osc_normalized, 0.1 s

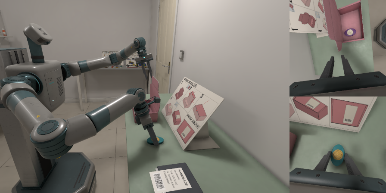R 741 -317 837, 38 4 -92, 10 -99 0, 56. L 745 168 1049, 30 -6 -95, -95 -9 -29, 30. Base. Camera 638 -937 1303, 7 93 -35, 100 -6 3

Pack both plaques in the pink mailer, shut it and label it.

[-0.009, 0.026, 0.125, 0.000, 0.000, 0.000, 0.28, 0.000, 0.000, 0.000, 0.000, 0.000, 0.000, 0.53, 0.000, 0.000, 0.000]
